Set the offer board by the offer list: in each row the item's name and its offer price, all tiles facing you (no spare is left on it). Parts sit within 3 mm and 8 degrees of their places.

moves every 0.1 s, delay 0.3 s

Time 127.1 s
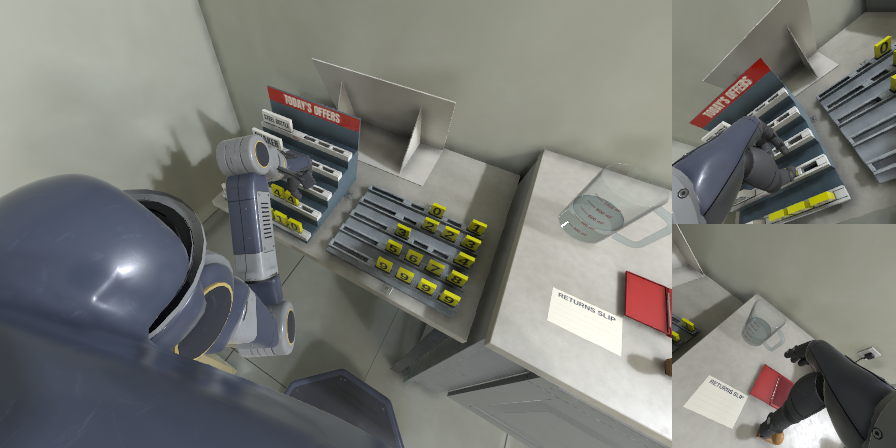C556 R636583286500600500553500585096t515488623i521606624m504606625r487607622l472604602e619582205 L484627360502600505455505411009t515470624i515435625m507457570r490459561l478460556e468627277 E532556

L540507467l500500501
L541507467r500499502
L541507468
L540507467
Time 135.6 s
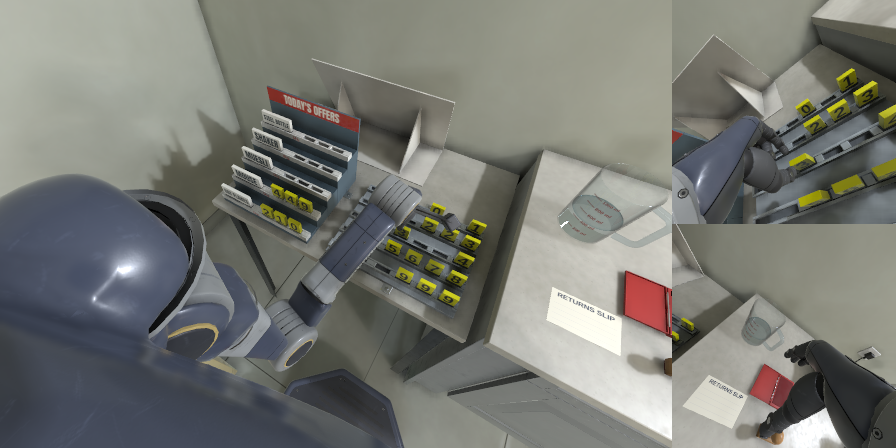C556 R636583286500600500553500585096t515488623i521606624m504606625r487607622l472604602e619582205 L544643348501600503454503411010t515471625i515435626m506457574r490459566l478461559e476626277 E532556

L499505500
hold
hold
hold
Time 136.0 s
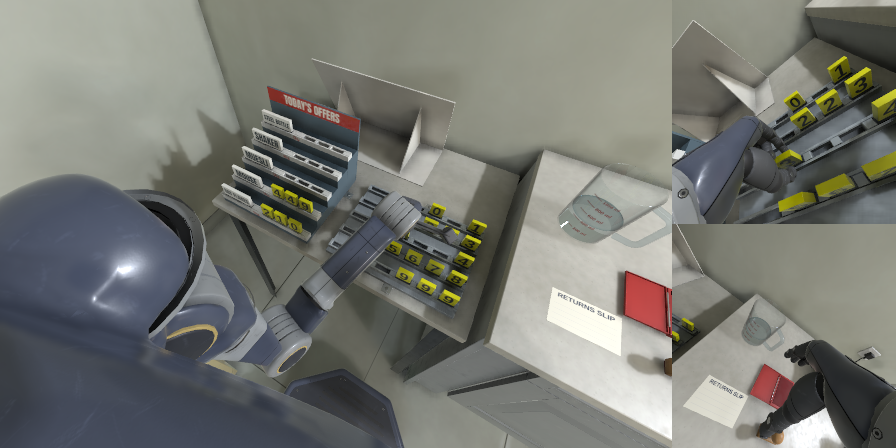C556 R636583286500600500553500585096t515488623i521606624m504606625r487607622l472604602e619582205 L544650348502600503455504411010t515471625i515435626m506457574r490459566l478461559e474626276 E532556

hold
hold
L498499500
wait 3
Lt500494500i500505500
hold
Lt500494500i500506500
Lt500495500i501506500
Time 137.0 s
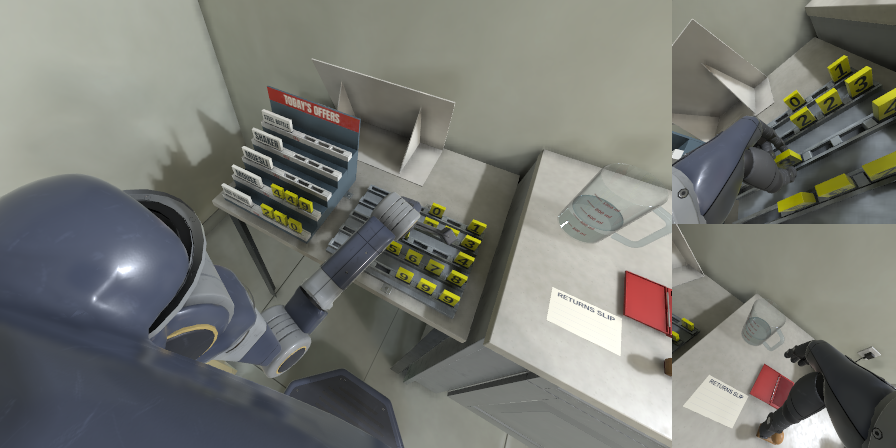C556 R636583286500600500553500585096t515488623i521606624m504606625r487607622l472604602e619582205 L544650348502600503455504411010t515471625i515435626m506457574r490459566l478461559e474626276 E532556

Lt500495500i501506500
Lt500499499i500502499
Lt501494498i501506498m500500499
Lt501490496i501510496m500500497r500500497l501500498
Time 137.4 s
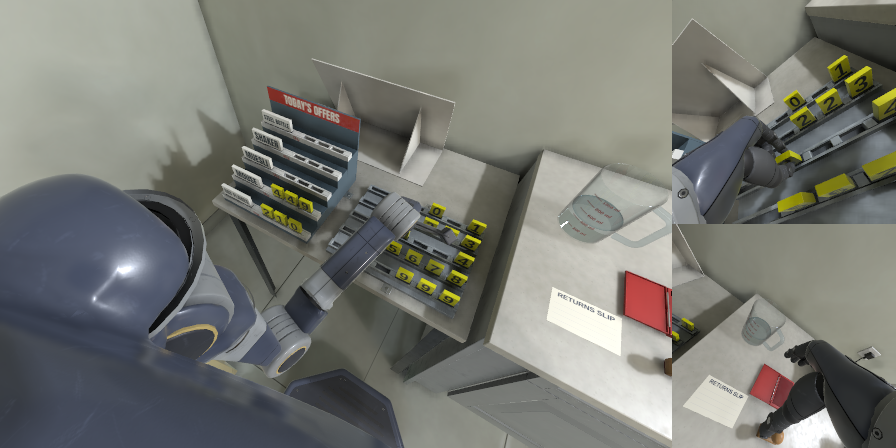C556 R636583286500600500553500585096t515488623i521606624m504606625r487607622l472604602e619582205 L544650348502600503455504411000t515464625i516442626m506457574r490459566l478461559e474626276 E532556

Lt501487496i502512496
Lt501488496m500500497r500500497l501500497
L498495500m500500497r500500497
L498486500m500500497l501500498
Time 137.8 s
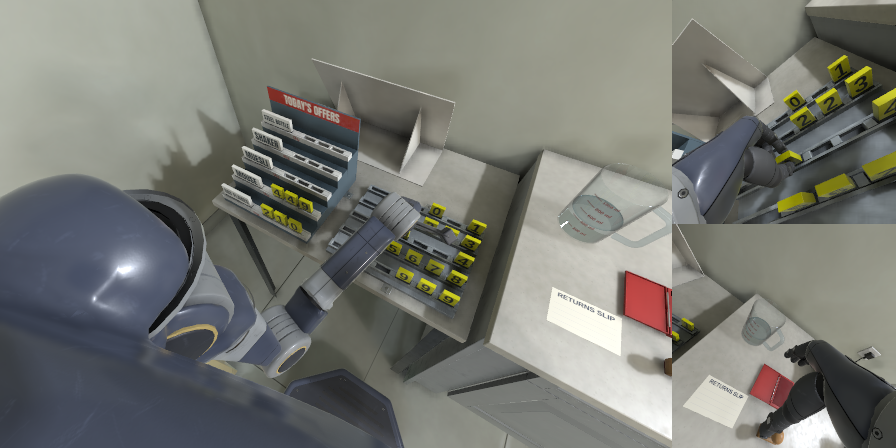C556 R636583286500600500553500585096t515488623i521606624m504606625r487607622l472604602e619582205 L544650348502600503455504411000t515463624i516443626m506457572r490459564l479461558e474626276 E532556

L497476501m500500497r500500497l500500498
L494468502
L483468508m500500497r500499497l500500498
L468472516
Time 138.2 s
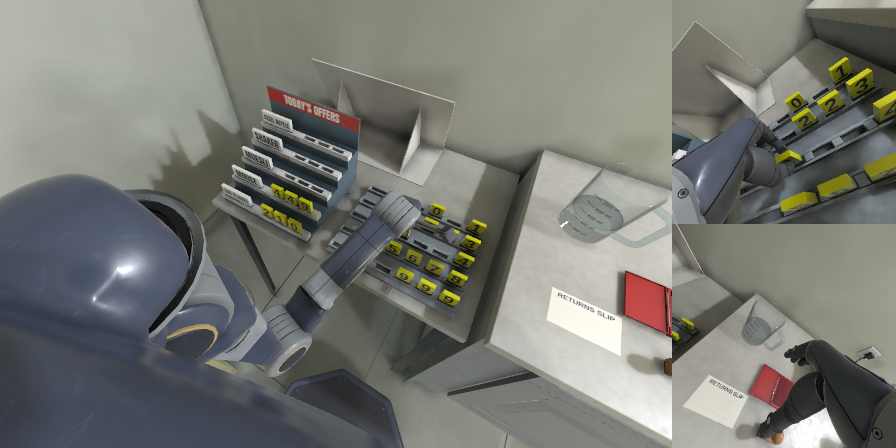C556 R636583286500600500553500585096t515488623i521606624m504606625r487607622l472604602e619582205 L544646348502600503455504411000t515463624i516443626m506456569r490459561l479461555e475626277 E532556

L457480522m500500497r500499498l500499498
L452487524
L451491525
L451493525m500499498r499499499l500499499
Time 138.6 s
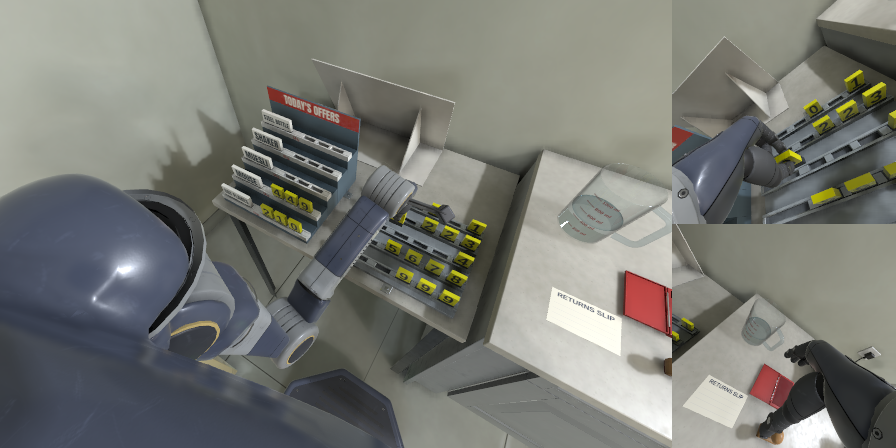C556 R636583286500600500553500585096t515488623i521606624m504606625r487607622l472604602e619582205 L534633353502600504455504411000t515463624i516443626m506456566r490459558l479460553e476625280 E532556

L450493525
L450492525
L451492525
L451493525
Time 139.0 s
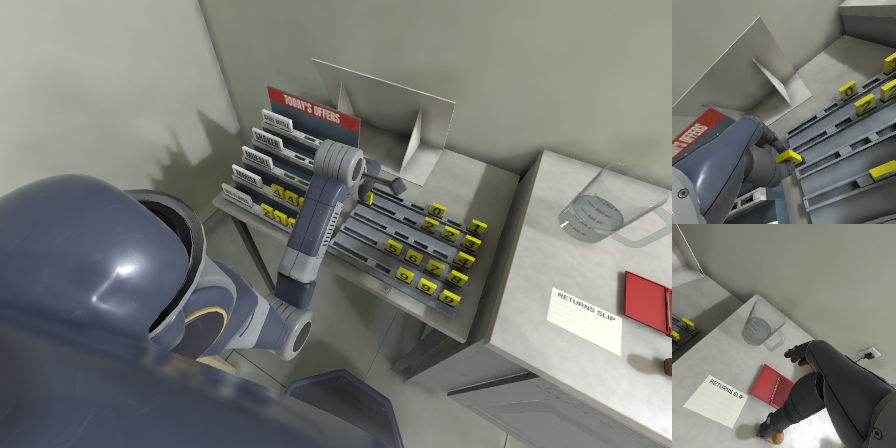C556 R636583286500600500553500585096t515488623i521606624m504606625r487607622l472604602e619582205 L514629364502600503454504411000t515463624i516443626m506455563r490458556l478459552e475625283 E532556

L451493524
L451492524
L453494523
L459496521
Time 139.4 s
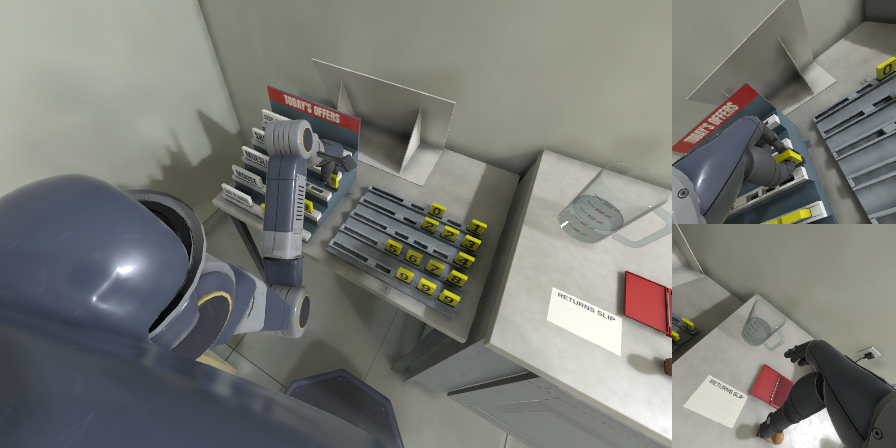C556 R636583286500600500553500585096t515488623i521606624m504606625r487607622l472604602e619582205 L492626375502600503454504411000t515463624i516443626m506455563r490458556l478459551e475622292 E532556

L467501516
L476506511
L485510507
L492510503
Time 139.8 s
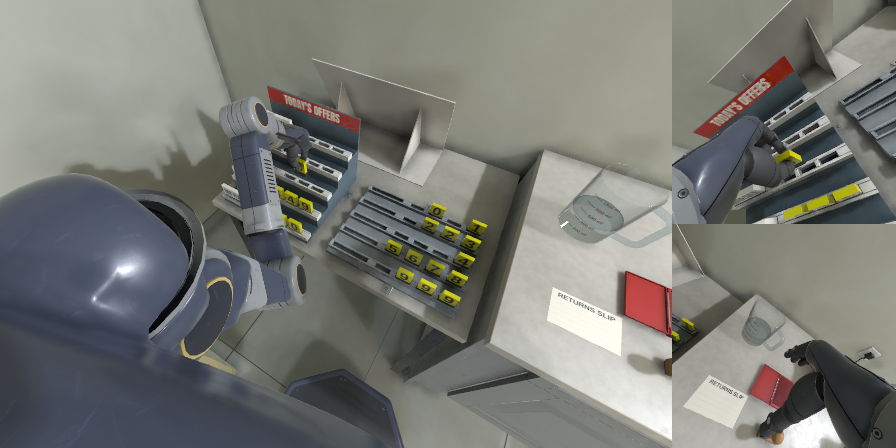C556 R636583286500600500553500585096t515488623i521606624m504606625r487607622l472604602e619582205 L474624385502600503454504411000t515463624i516443626m506455563r490458556l478459551e472618302 E532556

L497507500
L499503499
hold
hold
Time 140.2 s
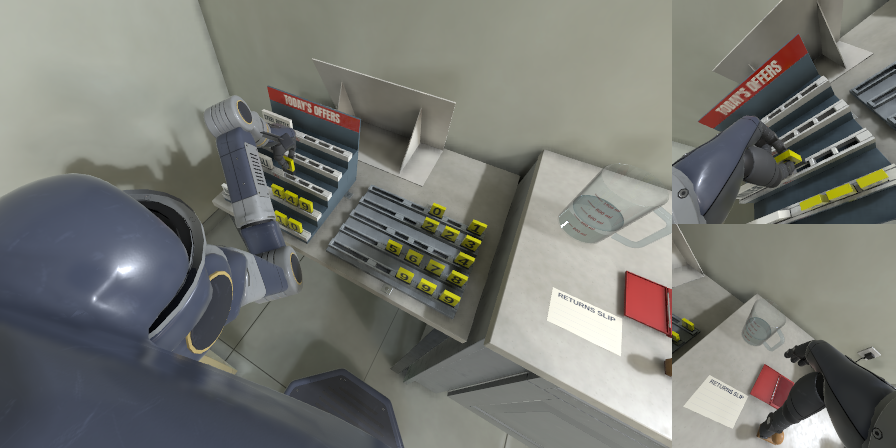C556 R636583286500600500553500585096t515488623i521606624m504606625r487607622l472604602e619582205 L468628388502600503454503411000t515463624i516443626m506455563r490458556l478459551e471619302 E532556

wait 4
L500499499
hold
hold
hold
L499503499
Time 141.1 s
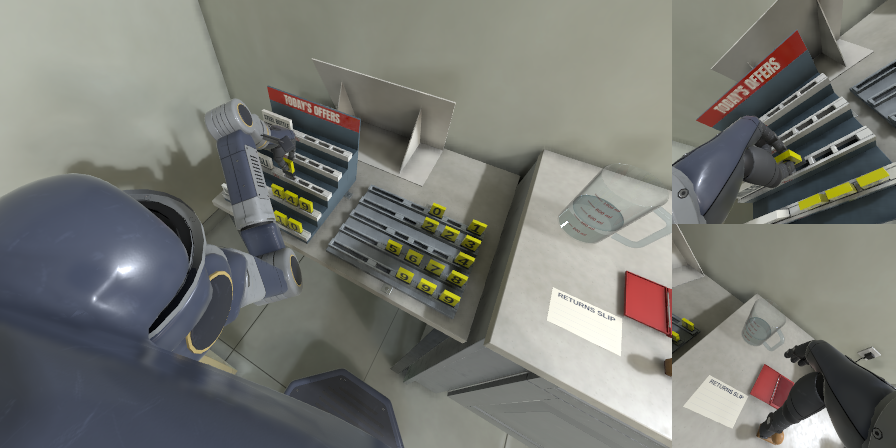C556 R636583286500600500553500585096t515488623i521606624m504606625r487607622l472604602e619582205 L468629387502600503455504411000t515463624i516443626m506455563r490458556l478459551e471619302 E532556

L499507499501499500500
L499509499
L499508499
L499508499
L499508499
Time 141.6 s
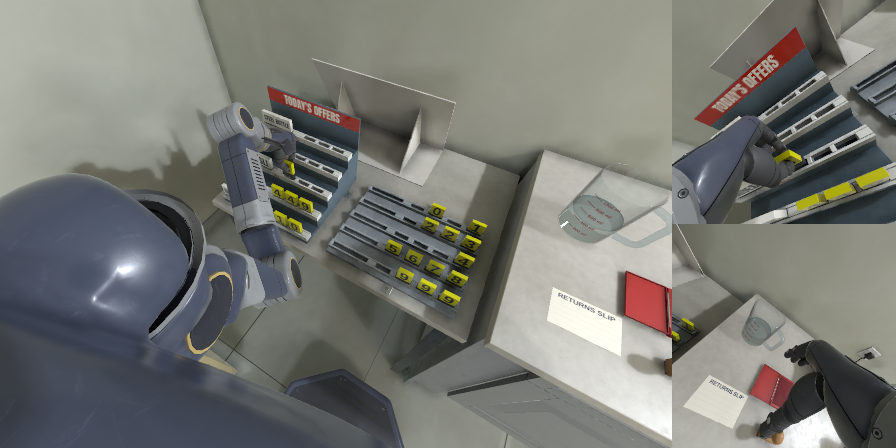C556 R636583286500600500553500585096t515488623i521606624m504606625r487607622l472604602e619582205 L468631387502600504455504411000t515463624i516443626m506455563r490458556l478459551e471620300 E532556

L500507499
L500505499
hold
hold
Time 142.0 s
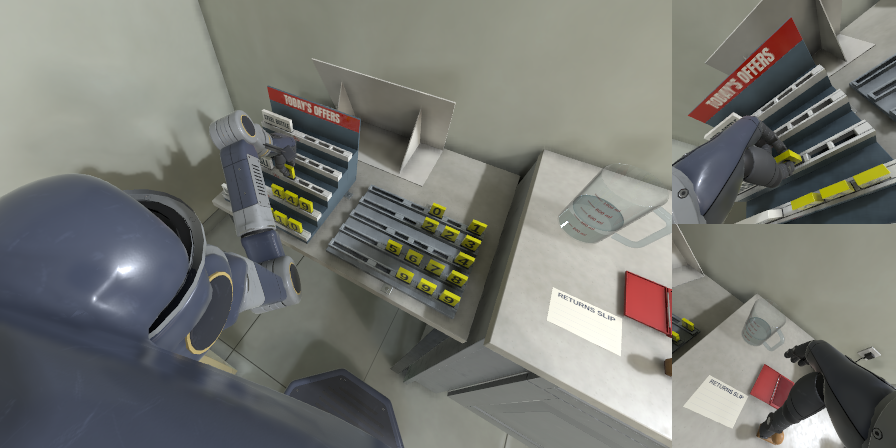C556 R636583286500600500553500585096t515488623i521606624m504606625r487607622l472604602e619582205 L468635387502600504455504411000t515463624i516443626m506455563r490458556l478459551e471621298 E532556

Lt502492498i502509497
L499500500t501497499i501503499
L499499500t500501500i500499500
L499497499t499502500i499498500
L499490499t500503500i499497500e504497505
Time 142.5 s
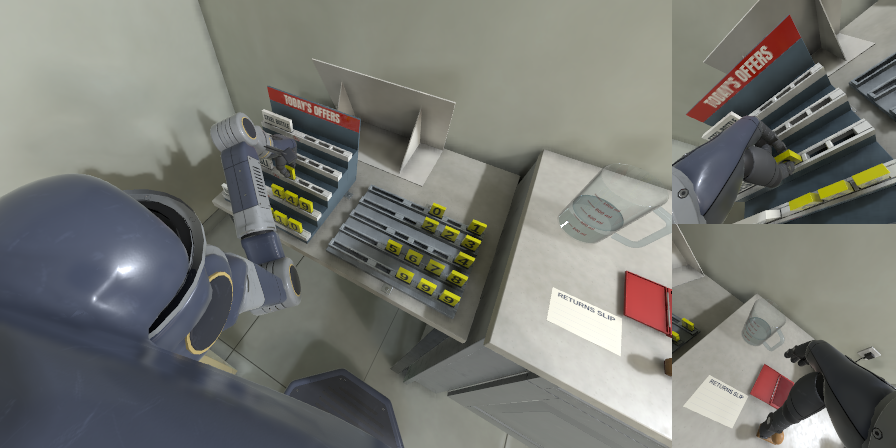C556 R636583286500600500553500585096t515488623i521606624m504606625r487607622l472604602e619582205 L468635387502600504455504411000t515463624i517443626m506455563r490458556l478459551e471621298 E532556

L500482499t500504500i499496500
L503473497t500505500i499495500m500501505r500500503l500501501
L508467493t500504500m500501504r500501504l501502505
L522473483m500501507r500500505l500501504
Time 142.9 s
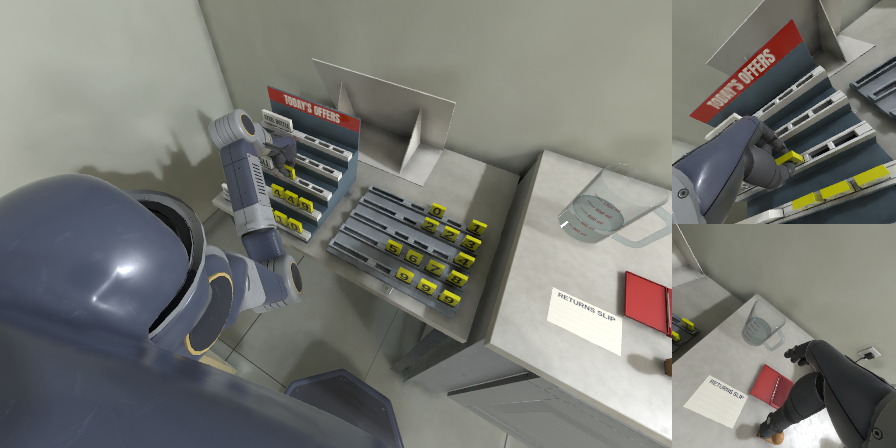C556 R636583286500600500553500585096t515488623i521606624m504606625r487607622l472604602e619582205 L468631387502600504455504411005t515467624i516439626m506455563r490458556l478459551e472620300 E532556

L535484474r500500504
L543496469m500499504r500500503l500500502
L544503468m500499503
L544507468r500500502l501500502
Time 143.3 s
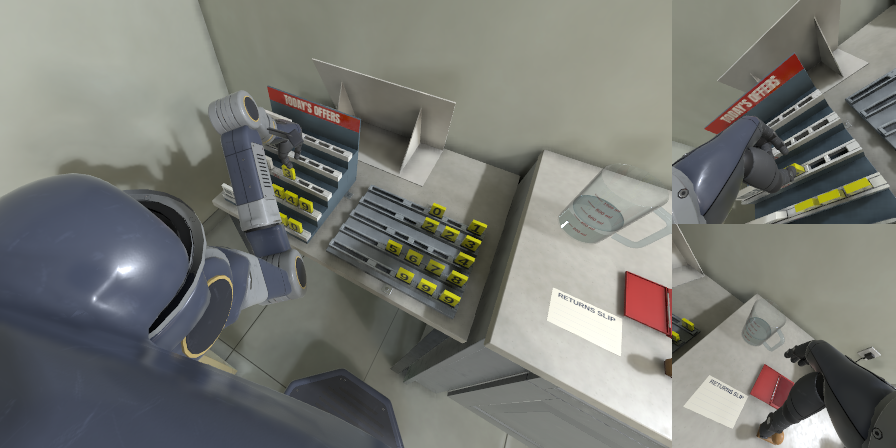C556 R636583286500600500553500585096t515488623i521606624m504606625r487607622l472604602e619582205 L478621381501600504455505411009t515471624i515435626m507457570r490458562l478460556e474620299 E532556

L544507469m500500502
L544507468499501499500l501500502
L544507468m500500501r500501501
L544507468
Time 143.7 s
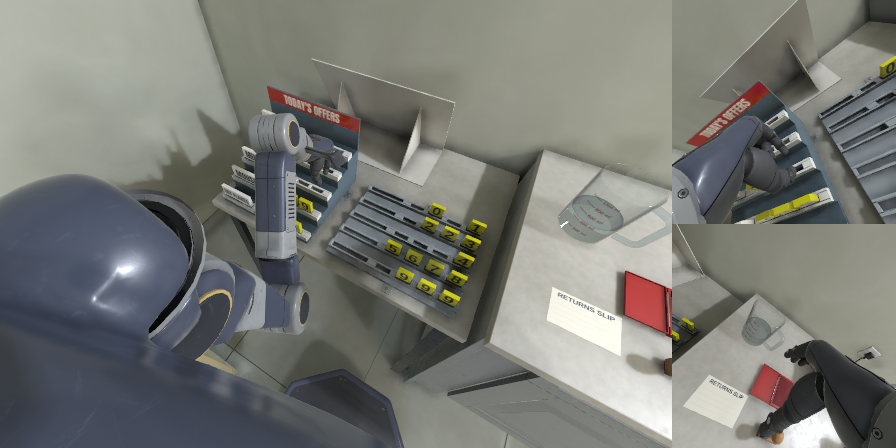C556 R636583286500600500553500585096t515488623i521606624m504606625r487607622l472604602e619582205 L497623367501600504456505411010t515471624i515435626m507456573r490458564l478460558e475624286 E532556

L544507468r500501501
L544507468
L543507469
L543507469
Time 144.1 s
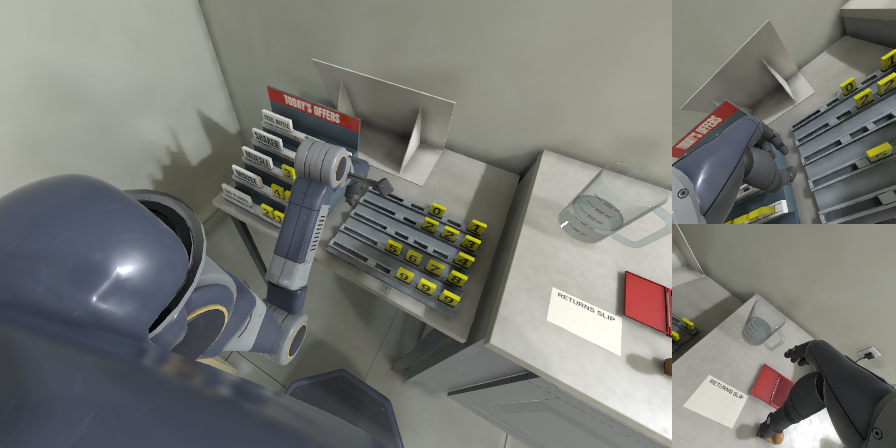C556 R636583286500600500553500585096t515488623i521606624m504606625r487607622l472604602e619582205 L517626353502600504455504411010t515471624i515435626m507456574r490459565l479460559e473626278 E532556

L544507468
L544506468
L544506468
L544506468
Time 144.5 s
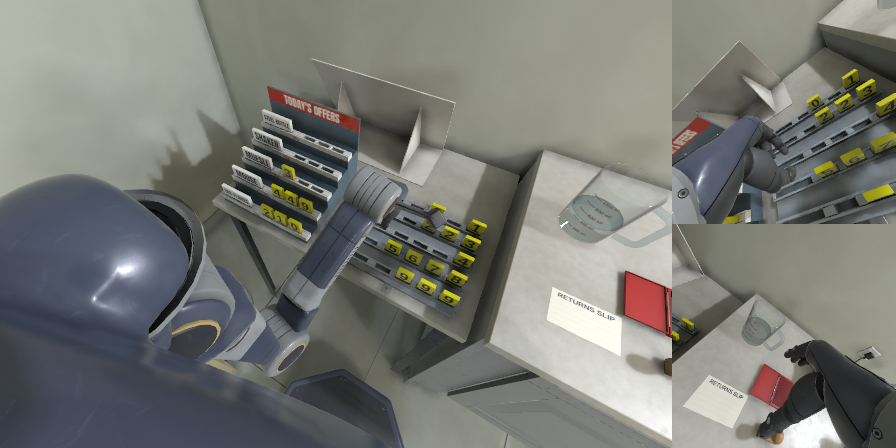C556 R636583286500600500553500585096t515488623i521606624m504606625r487607622l472604602e619582205 L536629339502600504455504411010t515471624i515435626m507456574r490459566l479460559e474626276 E532556

L543507468
L542509469
L540512471
L532519477
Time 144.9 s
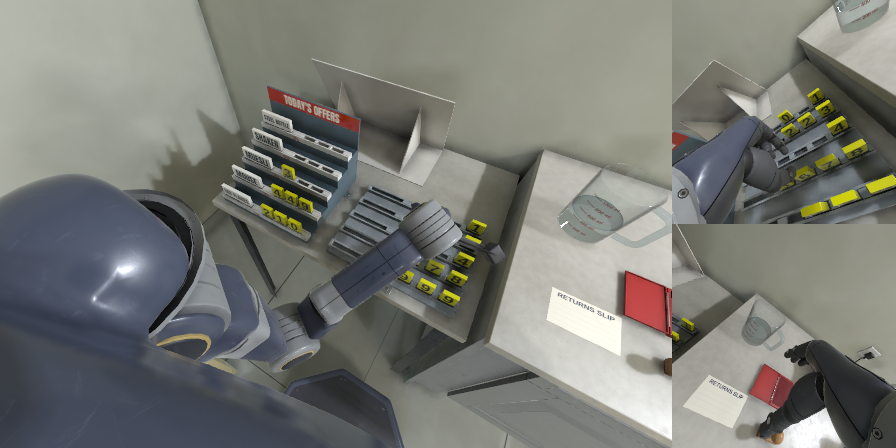C556 R636583286500600500553500585096t515488623i521606624m504606625r487607622l472604602e619582205 L556632325502600504455504411010t515471624i515435626m507456574r490459566l479460559e481625277 E532556

L522525483
L510526491
L502524497
L499518499
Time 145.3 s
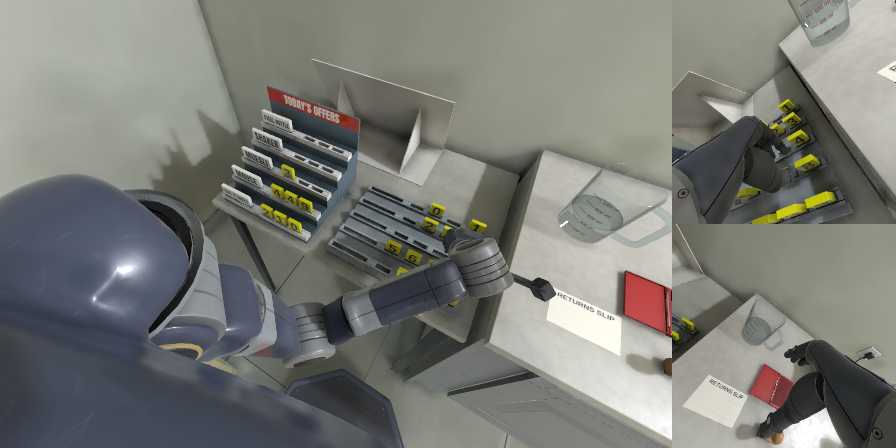C556 R636583286500600500553500585096t515488623i521606624m504606625r487607622l472604602e619582206 L570641315502600504455504411010t515471624i515435626m507456574r490459566l479460559e486623277 E532556

L499511500
L499505500
hold
hold
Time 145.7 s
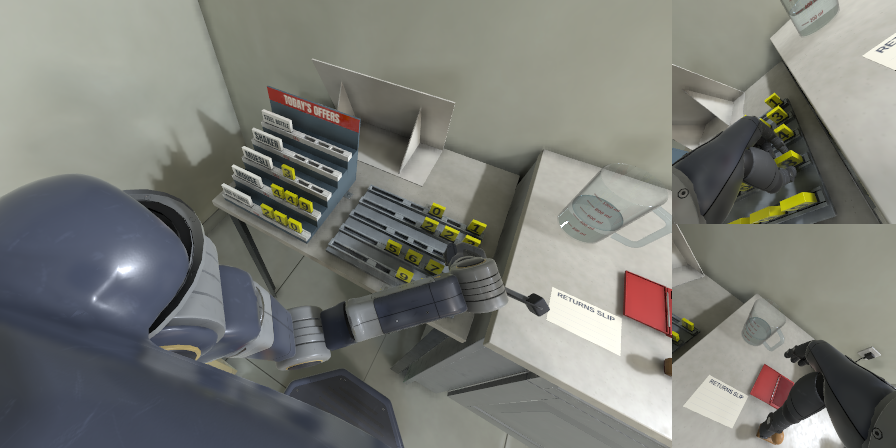C556 R636583286500600500553500585096t515488623i521606624m504606625r487607622l472604602e619582206 L571649314502600504455504411010t515471624i515435626m507456574r490459566l479460559e484624276 E532556

hold
hold
hold
L498499500
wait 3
Lt500495500i501507500
hold
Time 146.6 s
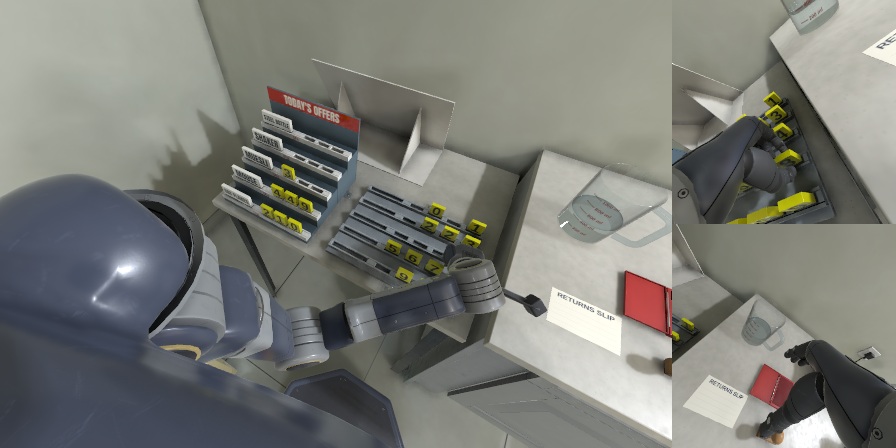C556 R636583286500600500553500585096t515488623i521606624m504606625r487607622l472604602e619582206 L571649315502600504455504411010t515471624i515435626m507456574r490459566l479460559e484624276 E532556

Lt500495500i501507500
Lt500495500i501507500
Li501507500
Li501505498
Lt501493497i501508496m500501499r500500499l500500499
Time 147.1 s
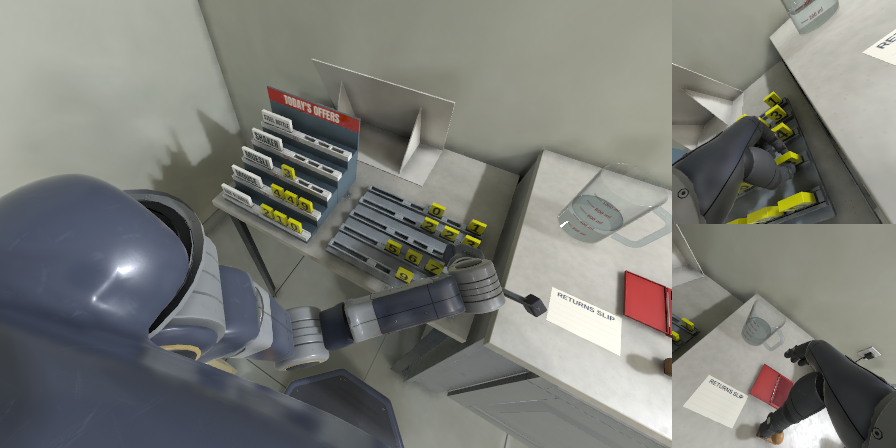C556 R636583286500600500553500585096t515488623i521606624m504606625r487607622l472604602e619582206 L571649315502600504455504411002t515466625i516442626m507456574r490459566l479460559e484624276 E532556

Lt502488495i502511495m500500497r500500497l500500497
L499495500
L499486500t501488496i502512496m500500497r500500497l501499497
L498476500t501489497m500500497r500500497
